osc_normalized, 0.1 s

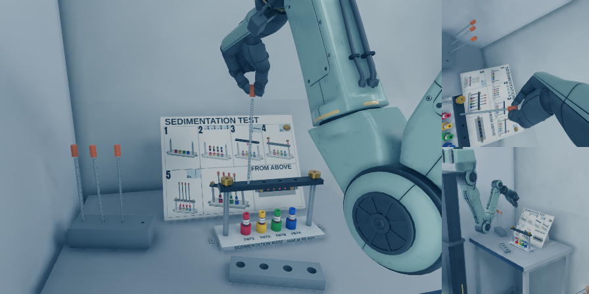R 573 -10 353, 28 -44 -85, 93 36 12, 0, tips 20 44 148, 21 71 150, 8 54 76, -14 48 69. Base. Camera 57 292 394, 88 -39 -27, -40 -92 2

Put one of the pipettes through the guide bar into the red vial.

[0.000, 0.000, -0.069, 0.000, 0.000, 0.000, 1.00, 0.000, 0.000, 0.000, 0.000, 0.000, 0.000, 0.000, 0.000, 0.000, 0.000, 0.000, 0.000, 0.000, 0.000, 0.000]
